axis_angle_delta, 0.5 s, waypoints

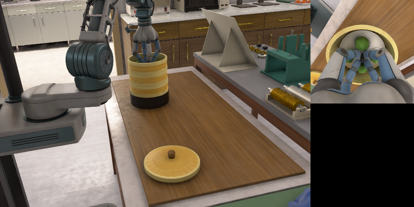R 476 319 922, 0 0 -100, 100 -1 0, 20, tips 0 -19 157, 19 0 158, 0 20 158, -20 0 157. Base. Camera 215 -960 1306, 20 89 -42, 97 -24 -5

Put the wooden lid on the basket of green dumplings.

position: -0.1 -0.5 3.6; gripper: 2.4; thumb: 0.0 -0.2 0.0; index: 0.3 0.0 0.0; middle: 0.0 0.3 0.0; ring: -0.2 0.0 0.0
base: 0.0 0.0 0.0
